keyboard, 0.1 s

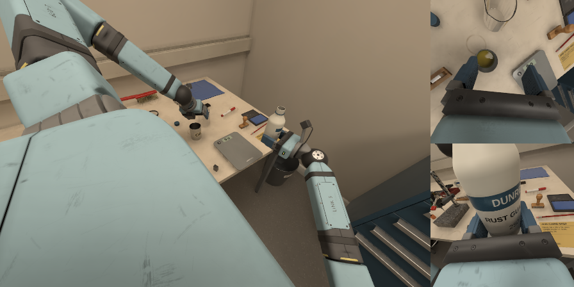R 218 395 423, -70 0 72, 72 -1 70, 57. L -87 418 590, 23 85 47, 97 -16 -19, 86. Camera 577, 0 72 69, 100 0 0

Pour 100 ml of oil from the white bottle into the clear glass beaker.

R> x9 L> d17 r6 s14 i3 e6 l2
